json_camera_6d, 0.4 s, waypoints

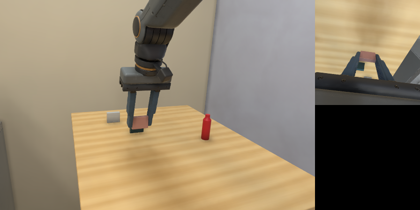R -53 48 668, -16 83 53, -93 6 -37, 48. Camera 319, 5 -96 -28
{"arm": {"position": [-0.053, 0.048, 0.668], "rotation": [0.343, 0.554, -0.759, -0.926, 0.063, -0.372], "gripper": 0.048}}

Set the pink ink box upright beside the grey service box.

{"arm": {"position": [-0.080, 0.081, 0.580], "rotation": [0.344, 0.547, -0.763, -0.925, 0.060, -0.374], "gripper": 0.039}}
